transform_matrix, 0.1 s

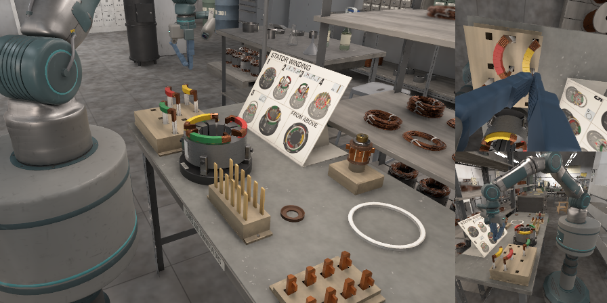R 656 273 227, 0 -1 -100, 87 -49 1, 1. Base. Camera -228 -739 567, 65 60 -46, 68 -73 0
matrix: 0.491 0.871 0.003 0.656 0.871 -0.491 -0.006 0.273 -0.004 0.006 -1.000 0.227; gripper: 0.001
base: 0.000 0.000 0.000

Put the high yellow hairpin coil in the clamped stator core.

matrix: 0.550 0.835 0.007 0.666 0.835 -0.550 -0.014 0.289 -0.008 0.013 -1.000 0.186; gripper: 0.028
